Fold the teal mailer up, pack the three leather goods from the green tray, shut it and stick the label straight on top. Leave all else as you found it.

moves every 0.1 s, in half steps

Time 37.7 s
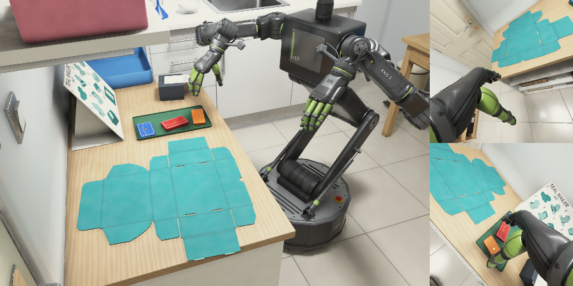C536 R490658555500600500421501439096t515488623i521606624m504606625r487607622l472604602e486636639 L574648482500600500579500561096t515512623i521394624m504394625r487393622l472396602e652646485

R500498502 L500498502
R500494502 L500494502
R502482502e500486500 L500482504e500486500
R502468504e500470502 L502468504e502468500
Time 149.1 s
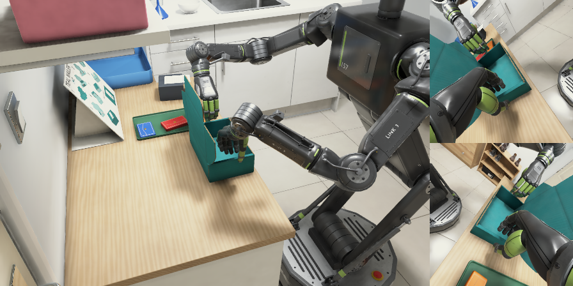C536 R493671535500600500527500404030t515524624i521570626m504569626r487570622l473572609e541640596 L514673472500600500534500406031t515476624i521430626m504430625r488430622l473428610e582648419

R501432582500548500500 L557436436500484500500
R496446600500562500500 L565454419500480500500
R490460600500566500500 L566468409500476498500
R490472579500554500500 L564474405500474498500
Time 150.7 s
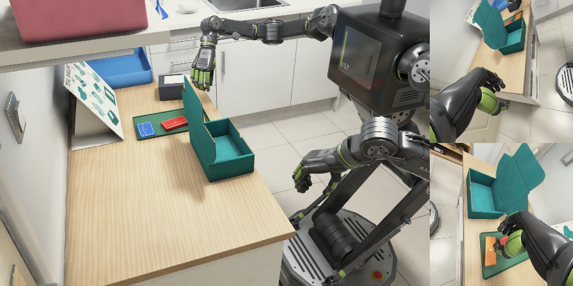C536 R490659561500600500470500404030t515524624i521570626m504569626r487570622l473572609e557630620 L557651409500600500580500440031t515476624i521430626m504430625r488430622l473428610e643630382

L502498500
B500499501
B500493504
B501480510
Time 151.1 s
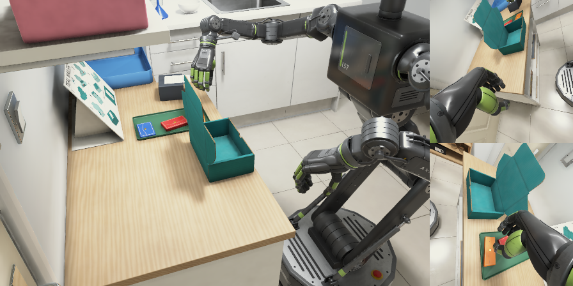C536 R489658560500600500471500404030t515524624i521570626m504569626r487570622l473572609e556630620 L557651409500600501580500440031t515476624i521430626m504430625r488430622l473428610e643630383

B503467517
B504456523
B504449526
B504447528
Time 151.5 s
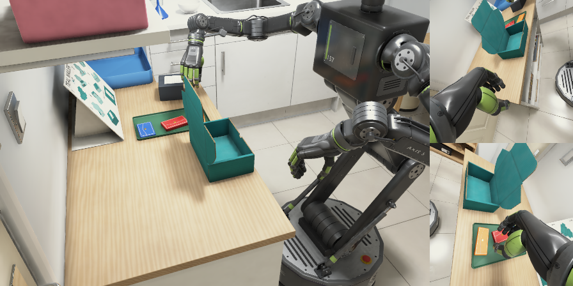C536 R477659570500600500478500402030t515524624i521570626m504569626r487570622l473572609e542630632 L556651424500600500584500446031t515476624i521430626m504430625r488430622l473428610e644630401

B504450527
B504457523
B503467517
B502480511
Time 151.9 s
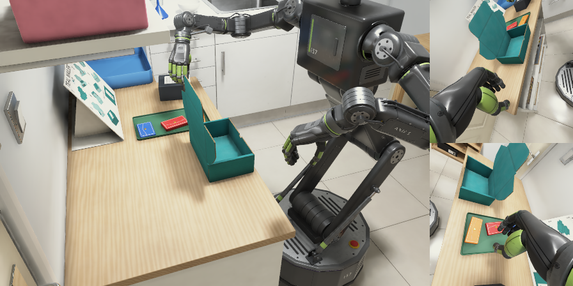C536 R466659577500600500485500401030t515524624i521570626m504569626r487570622l473572609e525630643 L555651436501600500588499452031t515476624i521430626m504430625r488430622l473428610e644630420

B501492505
hold
hold
L502498502
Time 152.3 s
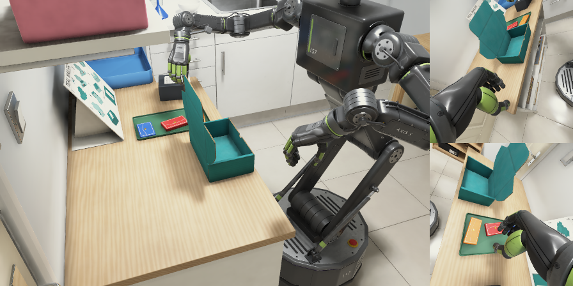C536 R466658575500600500485500401030t515524624i521570626m504569626r487570622l473572609e523630644 L556651435500600501588500452031t515476624i521430626m504430625r488430622l473428610e645630422

hold
hold
hold
hold
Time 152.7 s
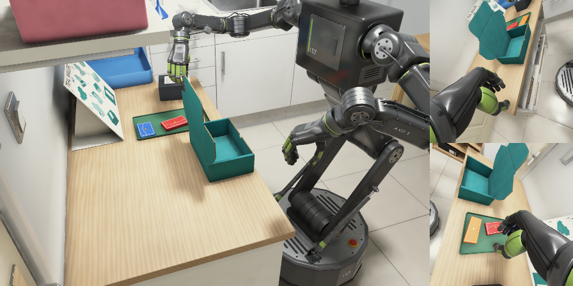C536 R466659576500600500485500401030t515524624i521570626m504569626r487570622l473572609e523630644 L555651436500600500588500452031t515476624i521430626m504430625r488430622l473428610e644630422

hold
R499504488500488500500t500492501i500507500m500508500r500508500l500507500
R492514475500474500500t500480501i500519500m500520500r500517500l500519500
R485528457500456500500t500480500i500520500m500520500r500516500l500519499
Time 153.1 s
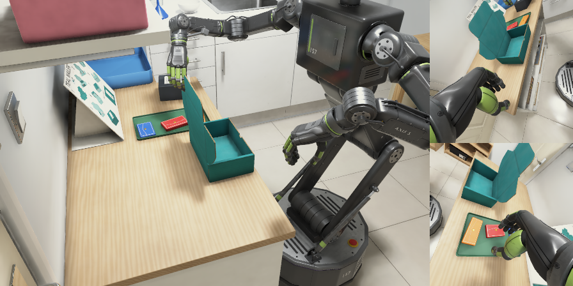C536 R464661573500600500499500400057t515511625i521583626m504583626r487582622l472587610e520632640 L555651436500600500588500452031t515476624i521430626m504430625r488430622l473428610e644630422

R483538442500440500500r500513499
R481548434500434500500l500503499
R483552438500436500500t500498500r500504500
R491544459500454500500
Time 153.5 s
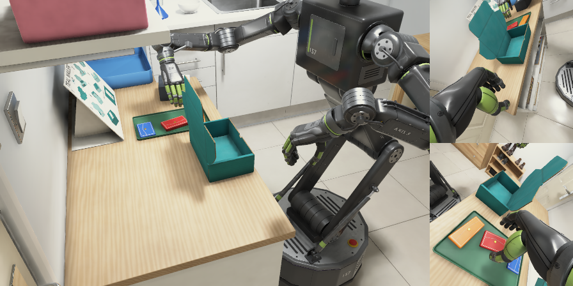C536 R460672559501600500544500410074t515502624i521591626m504591626r487592622l472593608e509636619 L555651436500600500588500452031t515476624i521430626m504430625r488430622l473428610e644630422

R498530480500474502500
R498516494500490502500
hold
R502498502500500500500
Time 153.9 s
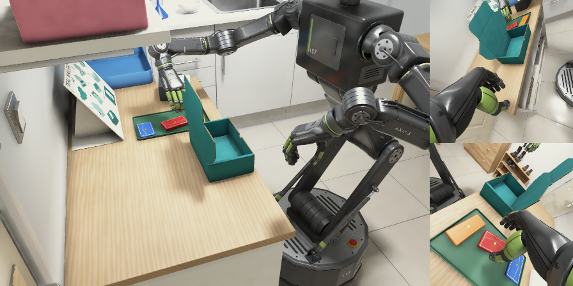C536 R460675557500600500551500414074t515502624i521591626m504591626r487592622l472593608e507636613 L555651436500600500588500452031t515476624i521430626m504430625r488430622l473428610e644630422

hold
R500502500i500501500r500498500l500499500
R496516498t500506500i500499500m500499499
R492534495t500502500m500499500
R490546495t500506500i500497500m500498500
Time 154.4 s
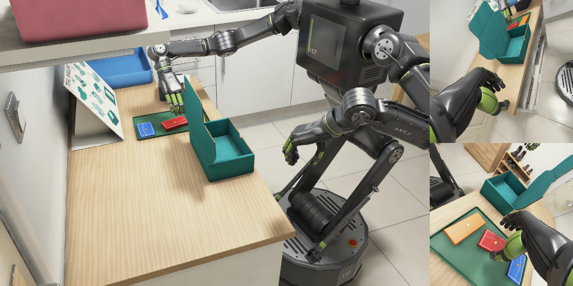C536 R459678557500600500551500414071t515505624i521591626m504590625r487590622l473592608e507637611 L555651436500600500588500452031t515476624i521430626m504430625r488430622l473428610e644630422

R492552497t500498500i500499500m500499500l500498501
R496548500
R500540500m500501500l500499500
R502532502l500502500
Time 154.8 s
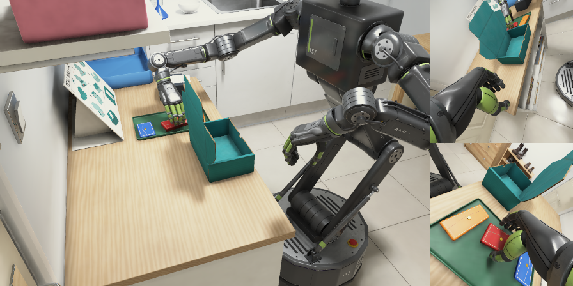C536 R457690556500600500551500414071t515504624i521590626m504589625r487590622l473590609e507640607 L555651436500600500588500452031t515476624i521430626m504430625r488430622l473428610e644630422

R502524502
R502512500l500499500
Rl500499500
Rl500501500
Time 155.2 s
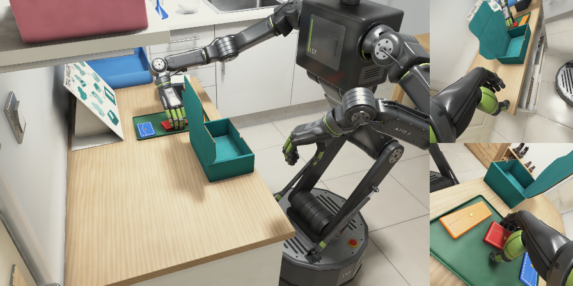C536 R457694556500600500551500414071t515504624i521590626m504590625r487590622l473590608e508641606 L555651436500600500588500452031t515476624i521430626m504430625r488430622l473428610e644630422

hold
Rt500504500i500496500m500495500r500495500l500492501
R502498502l500494501
Rt500504500i500496500m500495500r500495500l500494500
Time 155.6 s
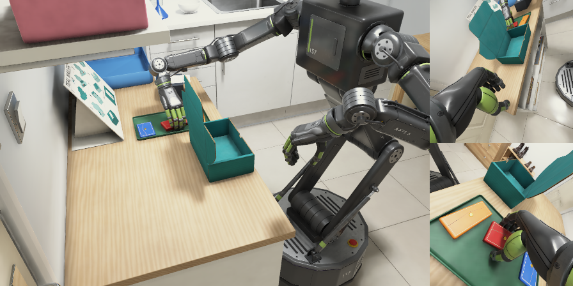C536 R457694556500600500551500414065t515506624i521587626m504586625r487586622l473585609e508641607 L555651436500600500588500452031t515476624i521430626m504430625r488430622l473428610e644630422

Rt500504500i500496500m500495500r500495500l500495500
Rt500504500i500496500m500495500r500495500l500495500
Rt500504500i500496500m500495500r500495500l500495500
Rt500499500i500495500m501500500r500495500l500495500
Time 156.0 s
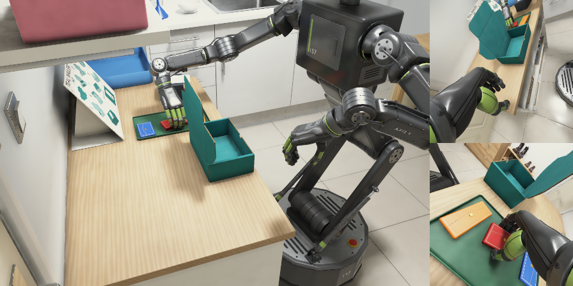C536 R457694556500600500551500414058t515509624i521582626m504582625r487581622l473580609e508641607 L555651436500600500588500452031t515476624i521430626m504430625r488430622l473428610e644630422

Rm500501500r500501500l500495500
Rt500506500i500499500m500498500r500499500l499500500
Rt501518499i500495499m500495499r500498499
Rt502527496i500490498m500493498r500497499l500502500
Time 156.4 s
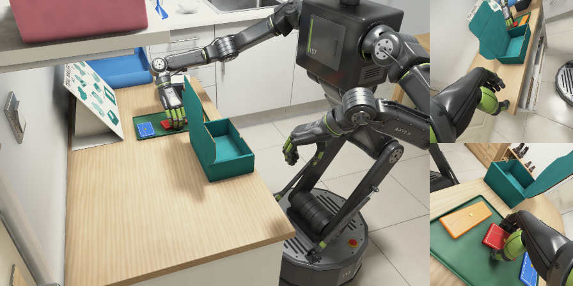C536 R457694556500600500551500414056t515510625i521581626m504581625r487580622l472577609e508641607 L555651436500600500588500452031t515476624i521430626m504430625r488430622l473428610e644630422

Rt501527495i500487498m500492498r501496499
Rt501527495i499484498m500490498l500498500
Rl500497500
Rr500496500
